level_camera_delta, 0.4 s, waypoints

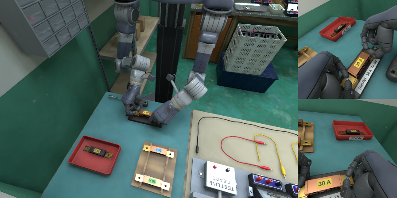R -64 597 415, 25 93 -28, -76 1 -65, 0, tips 18 35 106, 19 56 108, 7 43 64, -10 41 58, -21 41 52. L 30 597 390, -25 93 28, 76 0 65, 0, tips 18 -35 106, 19 -56 108, 7 -43 65, -9 -40 58, -21 -40 53. Base. Camera 633, 0 77 64, 100 0 0

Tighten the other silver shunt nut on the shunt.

R502501501500470501500t500500500m500500500r500499500l501500500 L500501500500470500500t500500500i500500500m500500500r500500500l500500500 B500500500
